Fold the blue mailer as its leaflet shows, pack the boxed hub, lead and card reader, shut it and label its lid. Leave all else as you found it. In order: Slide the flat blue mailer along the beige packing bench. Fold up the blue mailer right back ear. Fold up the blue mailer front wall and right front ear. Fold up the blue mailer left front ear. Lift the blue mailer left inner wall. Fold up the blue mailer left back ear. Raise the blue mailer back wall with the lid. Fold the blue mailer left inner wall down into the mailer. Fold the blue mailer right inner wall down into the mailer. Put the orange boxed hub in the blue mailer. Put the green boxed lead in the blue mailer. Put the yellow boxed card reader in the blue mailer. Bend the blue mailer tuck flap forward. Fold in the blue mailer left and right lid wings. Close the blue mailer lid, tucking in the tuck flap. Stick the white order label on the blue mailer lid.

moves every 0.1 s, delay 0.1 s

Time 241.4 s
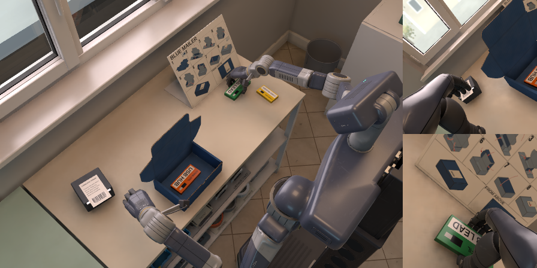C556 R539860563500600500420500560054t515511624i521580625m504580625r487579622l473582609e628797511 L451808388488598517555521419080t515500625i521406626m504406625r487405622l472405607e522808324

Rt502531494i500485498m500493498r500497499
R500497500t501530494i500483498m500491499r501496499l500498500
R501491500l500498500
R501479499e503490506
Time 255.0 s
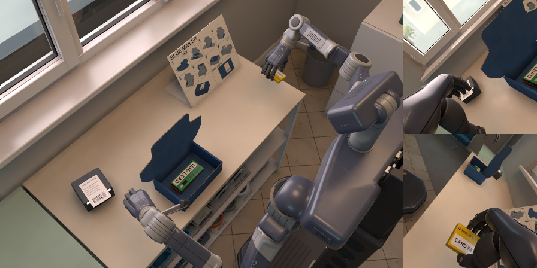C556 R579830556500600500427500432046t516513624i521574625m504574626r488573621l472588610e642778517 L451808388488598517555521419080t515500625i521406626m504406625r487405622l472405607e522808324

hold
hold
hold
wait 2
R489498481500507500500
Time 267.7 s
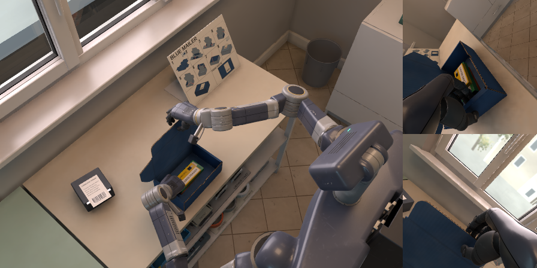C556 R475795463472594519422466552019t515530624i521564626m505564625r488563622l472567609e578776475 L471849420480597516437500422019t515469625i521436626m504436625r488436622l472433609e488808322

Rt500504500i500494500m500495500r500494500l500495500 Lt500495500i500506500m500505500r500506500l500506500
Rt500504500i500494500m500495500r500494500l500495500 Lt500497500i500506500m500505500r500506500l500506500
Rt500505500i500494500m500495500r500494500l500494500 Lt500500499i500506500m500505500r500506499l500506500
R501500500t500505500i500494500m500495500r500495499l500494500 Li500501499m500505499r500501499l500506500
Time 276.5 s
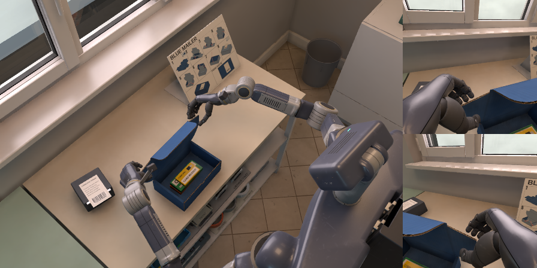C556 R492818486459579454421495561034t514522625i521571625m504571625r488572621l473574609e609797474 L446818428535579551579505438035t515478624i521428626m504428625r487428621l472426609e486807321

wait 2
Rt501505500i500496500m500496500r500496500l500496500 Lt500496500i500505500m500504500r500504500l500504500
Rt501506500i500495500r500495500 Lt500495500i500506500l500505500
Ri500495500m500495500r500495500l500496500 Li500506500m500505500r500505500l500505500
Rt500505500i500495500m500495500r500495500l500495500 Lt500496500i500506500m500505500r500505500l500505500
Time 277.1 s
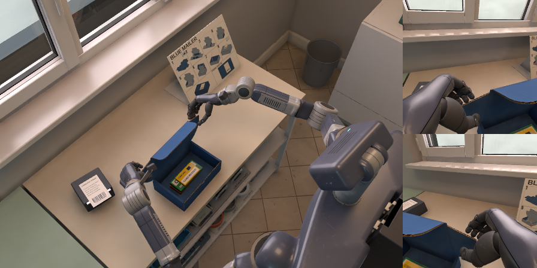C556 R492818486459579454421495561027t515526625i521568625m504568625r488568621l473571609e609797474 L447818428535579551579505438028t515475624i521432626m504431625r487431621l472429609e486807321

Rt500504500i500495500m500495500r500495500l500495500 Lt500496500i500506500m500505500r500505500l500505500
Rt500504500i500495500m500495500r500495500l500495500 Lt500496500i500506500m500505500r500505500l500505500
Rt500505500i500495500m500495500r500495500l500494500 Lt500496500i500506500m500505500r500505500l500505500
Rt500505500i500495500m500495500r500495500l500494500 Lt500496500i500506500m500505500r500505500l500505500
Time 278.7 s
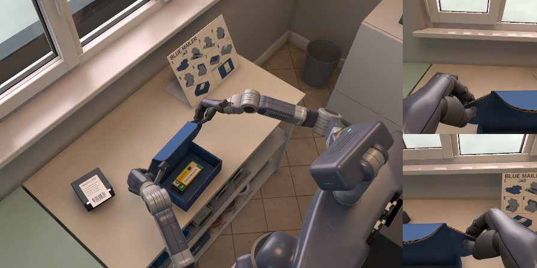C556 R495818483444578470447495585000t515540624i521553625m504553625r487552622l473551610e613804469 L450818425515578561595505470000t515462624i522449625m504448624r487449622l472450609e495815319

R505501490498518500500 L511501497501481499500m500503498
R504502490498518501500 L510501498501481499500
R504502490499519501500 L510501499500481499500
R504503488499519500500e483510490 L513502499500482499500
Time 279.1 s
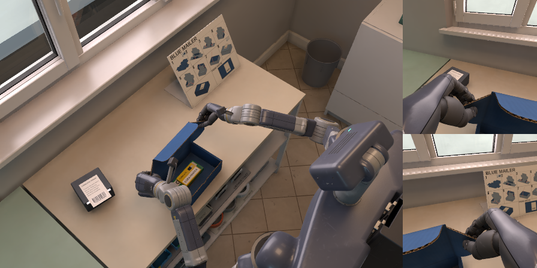C556 R497818480437576486473495596000t515540624i521552625m503553625r487552622l473550610e609811464 L453818424498577564600505498000t515462624i522450625m504448624r487449622l472451609e501820325

R504504486498519500500e481507492 L515503500501482499500
R504504485498518500500 L516503500501481499500
R503504484499517500500 L517503501501482499500
R499504481499512500500r501494497 L518503505501488499500e500498516
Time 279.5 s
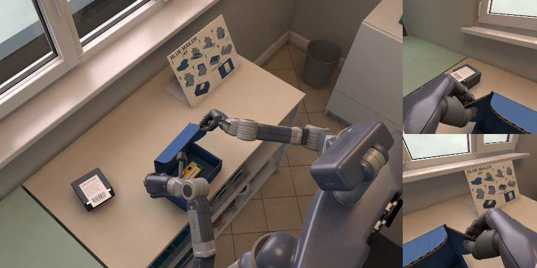C556 R499819476435576501497496600000t515540624i521552625m503553625r487552622l473550610e604814461 L458819423483576563597504522000t515462624i522449625m504448624r487449622l472451609e503822330

R496505478500505501500 L520504509501495500500e499498512
R498508478502501503500 L521506508501499502500i498514494
R502511480503499505500m501497499r500499500 L522510505503501504500
R508516483505499507500 L521515499505502508500t498483493i497516494m500501500
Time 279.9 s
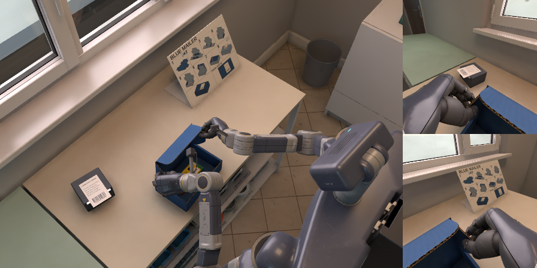C556 R499820469433574510509495599000t517541624i521556626m504551624r488547620l473550610e599816457 L464819424473574562594505535000t518461624i522445626m504450623r488454620l472451609e504822334

R512520484508498509500t498518492i499485494m500499499e530518478 L521520495507503510500t497484494m500502500
R512523485508498510500 L519524494508503510500
R509524487508498510500 L516524495508502510500
R506522489507498508500 L512520499508502508500e585514492
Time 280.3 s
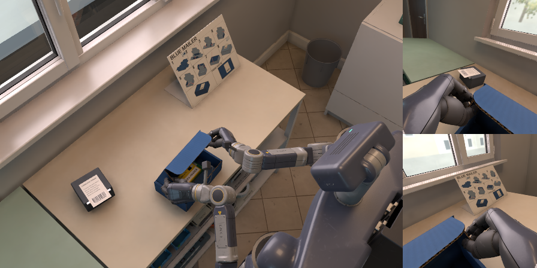C556 R504825464423561519512485598000t517541624i521557626m504552624r488547621l473550610e611824448 L470825421463562569592515536000t518460624i520444627m504450624r488454620l472451609e521830325

R504519491505498507500 L509518499506502507500t497485494m501504498e592505505
R504518492504498506500 L510518497504502507500
R504514495504497504500t497517493 L508516497503502505500
R503510499 L504513497502502503500
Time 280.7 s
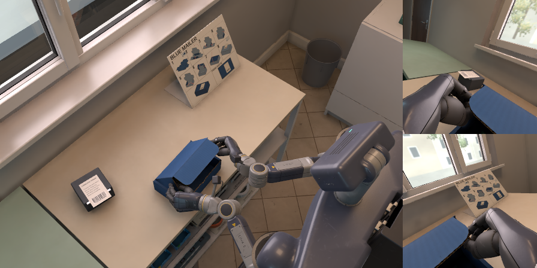C556 R507831462416548524514477596000t517541624i521557626m504552624r488547621l473550610e620826442 L473830419455549575589523538000t517460624i520444627m504449624r488454620l472451609e557833325

R502507501501499500500 L501509497501502501500t496486494i500519492
Ri499483493m501499500
Rm501497499
Lt495483493m500502498
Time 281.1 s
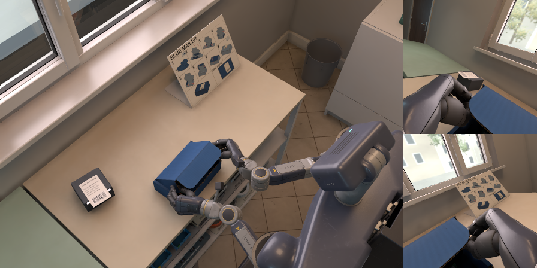C556 R508833461414545524514475596000t517540624i520556626m504551624r488547621l473550610e622825443 L474833418455545577589525538000t518462624i520445626m505451623r488454620l472451609e564831325

Rt497517493i500486495
Rt498508497i501494498m500499499
R501503501t500499500i500501500m500501500
R501503502t500499500i500502500m500502500r500502500l500502500
R501503502t500501500i499500500m500501501r500501500l500501500 Lt494484494m500501500
Rt499500500i500501500m500502501r500502500l500502500
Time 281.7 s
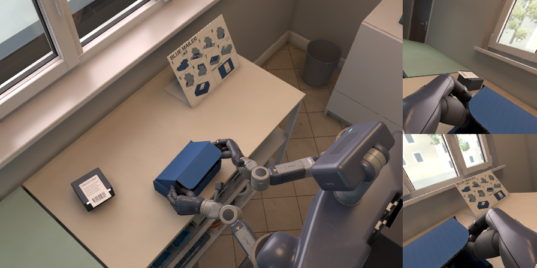C556 R508834462414546524513475596003t518537625i520558626m505552624r488548620l473552610e622825444 L474833418455546577589525538000t518462624i520445626m504451623r488454620l472451609e564831325

R501502501m500502500
R501502502t497492499i500508499m500510500r500515501l500515500
Rt496496499i501503500m500505501r500509501l500510500
R501501501t496491499i501506500m500509501r500509500l500511500 Lt493483493
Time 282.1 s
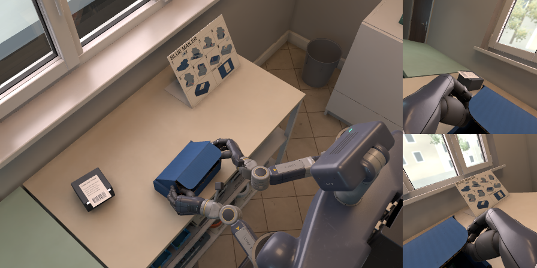C556 R508835462415546524513475596012t517533625i520561625m505558624r488557621l473560610e623825444 L474833418455546577589525538000t517462624i520445626m504451623r488454620l472451609e564831325

R502501499t497496499i501500500m500503501r500504500l500503499
R507503495t498491499i500506500m500508500r500509500l500507499
R514505489t500499500i500502500m500503500r500505501l500502500
R519506486t501497501i500505500m500506500r500506500l500506500
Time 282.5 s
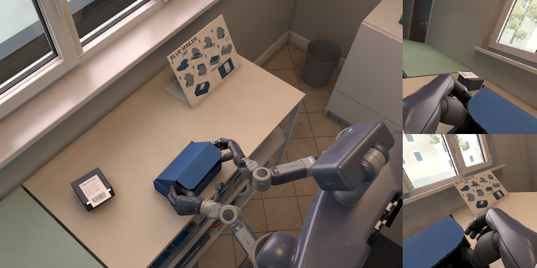C556 R510836461415546523513475596026t514525623i521566626m504565625r488566621l473568609e624824444 L474833418455546577589525538000t517462624i520445626m504451623r488454620l472451609e564831325

R520505486t501500501l500503500
R523499501t501498500i500504500m500504500r500505500l500505500
R528489522t501500500i500501500m500501500r500502500l500501500
R525482530501497497500t500498500i500503500m500502500r500503500l500503500
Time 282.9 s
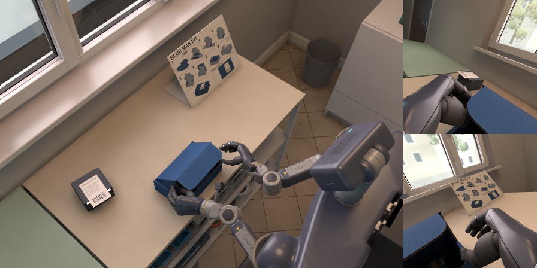C556 R522836462415546524513475596032t515523624i521570626m504570625r488571621l473573609e634817451 L474833418455546577589525538000t517462624i520445626m504451623r488454620l472451609e564831325

R517479525503493494500i500501500r500501500l500501500
R508478516505490492500t500498500i500502500m500502500r500502500l500502500
R501477508507488490500r500501500
R496476503507487489500t500498500i500502500m500502500r500502500l500502500
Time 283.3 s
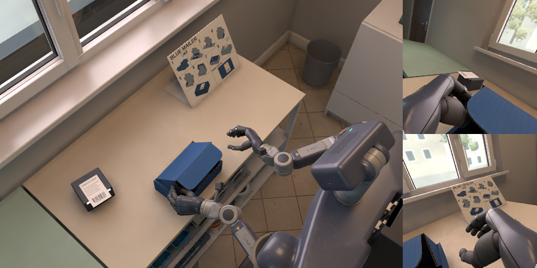C556 R526827470418555515496468595036t515522624i521572626m504572625r487573621l473575609e642803462 L474833418455546577589525538000t517462624i520445626m504451623r488454620l472451609e564831325

R493476500507486490500r500501500
R491477497507486490500t500498500i500502500r500501500
R489478495507487490500m500501500r500501500e488460527
R487480492507487490500t500498500m500501500l500501500
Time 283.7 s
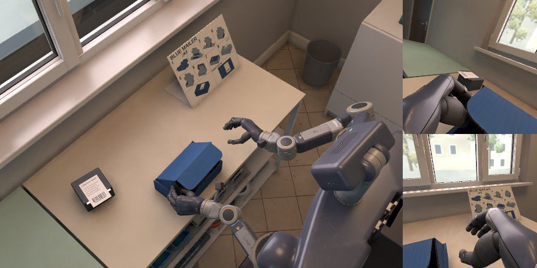C556 R523818469424565506475462589039t515520624i521574626m504574625r487574621l473576609e641792470 L474833418455546577589525538000t517462624i520445626m504451623r488454620l472451609e564831325

R486483490507487489500i500501500m500501500r500501500
R485485488507487489500m500501500r500501500l499502500
R484488486507487490500i500501500m500501500r500501500
R483492484507487490500t500499500i500501500m500502500r500502500e472462513
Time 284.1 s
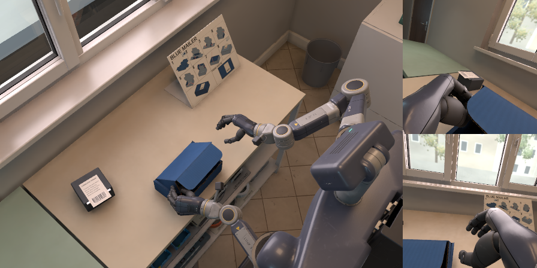C556 R517812464436577499449459575042t515519624i521575626m504575625r487576621l472578609e630769481 L474833418455546577589525538000t516462624i520445626m504451623r488454620l472451609e564831325

R483494483507487490500l500501500e469461510
R484495482507487490500t500498500i500501500l500501500e470463506
R484497481507487490500i500501500r500501500l500501500e468462503
R484498482507487490500i500502500m500501500r500501500l500501500e467462499
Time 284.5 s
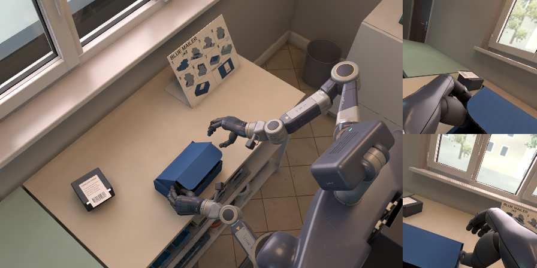C556 R510810456450586496429461559045t514517624i521576626m504577625r487577621l472579609e616753484 L474833418455546577589525538000t516462624i520445626m504451623r488454620l472451609e565831325

R484497482507487489500l500501500
R489498487505491493500e480479497
R496498494502496497500e497504501
R500499498e506518504
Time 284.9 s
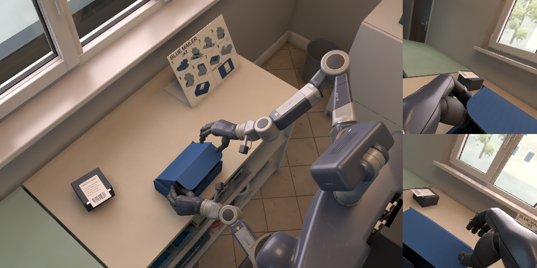C556 R505810451460592496418466546046t514517624i521578626m504578625r487578621l472580609e608744483 L474833418455546577589525538000t516462624i520445626m504451623r488454620l472451609e565831325

R498499497501498498500t501499500m500501500r500501500l500501500e500513502
R491499489504493494500e486493499 Lm500502499
R485499483506488491500t500498500i500501500m500501500r500502500l500502500e473477494
R483498481507487490500l500501500e469476491 L501504500
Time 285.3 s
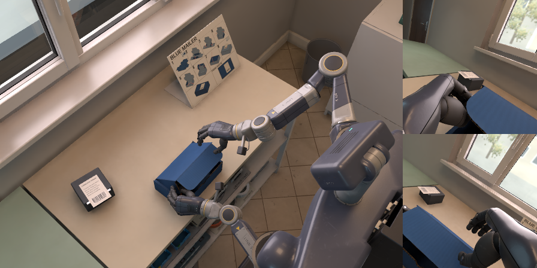C556 R503810448466594497413469538047t515516624i521578626m504578625r487579621l472581609e606746484 L474833418455546576589525538000t516462624i520445626m504451623r488454620l472451609e565831325

R483498481507487490500t500498500i500502500m500501500l500501500e470481490
R484498481507487490500r500501500e471485490
R487497485505489492500e477489491
R494498491502494496500e490495496
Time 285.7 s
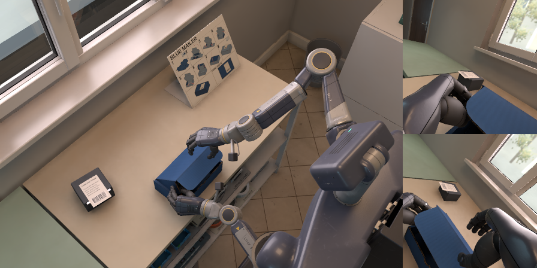C556 R496809441481598502403481517050t515514624i521580626m504579625r487580621l472582609e593737479 L474833418455546577589525538000t516462624i520445626m504451623r488454620l472451609e565831325

R499499497501499499500e497500499
hold
hold
R498509494500502500500 Lt494480491i499520491m500503498
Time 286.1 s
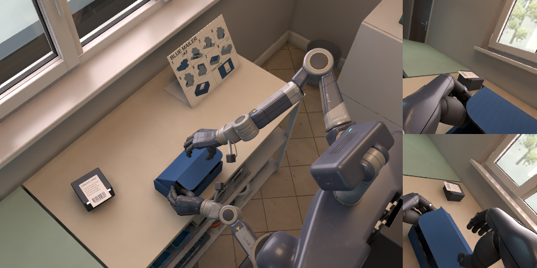C556 R496809439483598503403483514051t515514624i521580626m504579625r487580621l472582609e590735478 L474833418455546577589525538000t516462624i520445626m504451623r488454620l472451609e565831325

R496518489500504500500 Lt496480492i499518493m500504498r500501500
R497518492500503500500 Lt498493498i499506498m500501500r500501500
R499513498 L500504500t500501500i500499500m500499501r500499500l500499500
R500510500500501500500 Lt500502500i503497500m500497500r500497500l500497500
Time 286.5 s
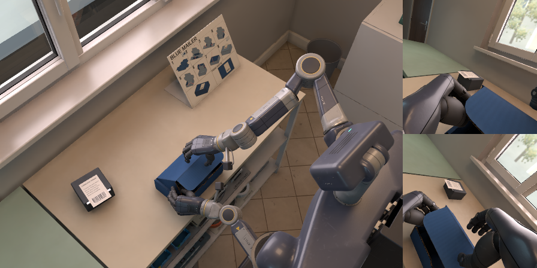C556 R494816437483598503403483518051t515514624i521580626m504579625r487580621l472582609e585741478 L474833418455546577589525538000t517462624i518446626m504451623r488455620l472451609e565831325

R500508500 L500504499t499500500i501500500m500499500r500499500l500499500
R500506499e498502500 Lt499500500i500499500m500499500r500499500l500499500
L500502499t499504500i500496500m500496501r500496500l500496500
Li500495499m500496500l500496500
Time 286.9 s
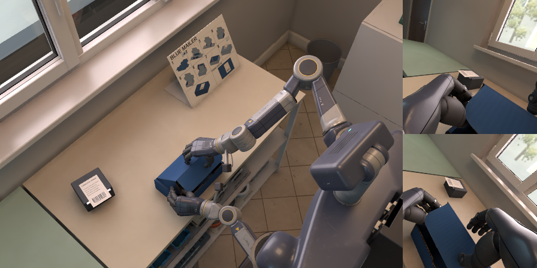C556 R494819437483599503403483519051t515514624i521580626m504579625r487580621l472582609e584744479 L474834418456546577590525537003t517464624i520443626m504450623r488453620l472449609e565831325

Li500497500
Lt499499500i500497500m500495501r500491501l501493500
Lt499501500i501497500m500493502r500490501l500492500
Lm500493502r499490501l499492500
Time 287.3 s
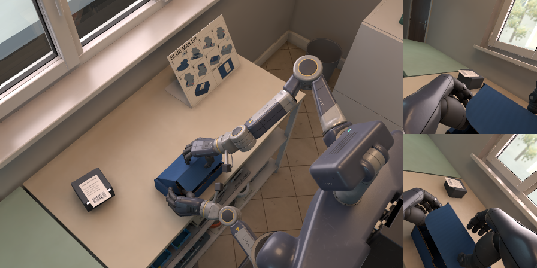C556 R494819437483599503403483519051t515514624i521580626m504579625r487580621l472582609e584744478 L474834418456547577590525537011t516467624i520439626m504444624r488445621l472442609e565831325

L500500498i501499500l500495500
hold
Lt500503500i500498499m500497500r500497500l501497500
Lm500497500l500497500
